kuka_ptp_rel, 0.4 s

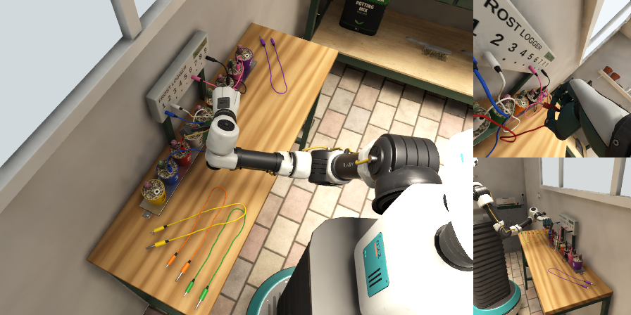R joints 8 26 101 -44 -99 69, 378 -531 187, -5 -53 -85, 11 -85 52, 0, tips 19 36 106, 20 56 108, 6 45 62, -10 43 55, -22 42 50. Torso joints 429. Base. Camera 293 168 1064, 4 -50 -86, -100 -6 -1

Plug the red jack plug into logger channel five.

PTP_REL {A1 0.36, A2 -1.80, A3 -9.71, A4 -15.44, A5 3.52, A6 23.81}
GRIP(0.0)
SET_thumb({thumb_x 0.1, thumb_y -3.1, thumb_z 2.0})
SET_index({index_x 0.1, index_y 2.0, index_z 2.0})
SET_middle({middle_x 0.0, middle_y -1.2, middle_z 0.3})
SET_little({little_x 0.7, little_y 0.1, little_z 1.3})
